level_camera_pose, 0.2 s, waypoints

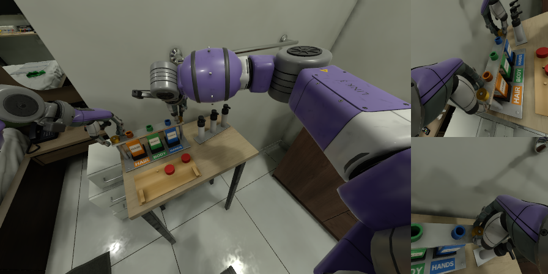R -109 328 441, 0 100 4, 3 -4 100, 18, tips 13 29 123, 24 61 124, 6 65 125, -10 41 60. L -312 328 329, 2 100 4, -38 5 -92, 36, tips 15 -21 124, 24 -72 125, 6 -72 125, -10 -40 66. Base. Head -29 45. Camera 455, 0 70 71, 100 0 0
R473582360500600504503496600018t500500500i500500500m500500500r500500500 L422582332502600504462505408036t500500500i500500500m500500500r500500500 B500500500 E500500

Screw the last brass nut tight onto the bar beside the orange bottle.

R473582360500600504514496599003t506532487i497486495m499481492r500501497 Lm500499500
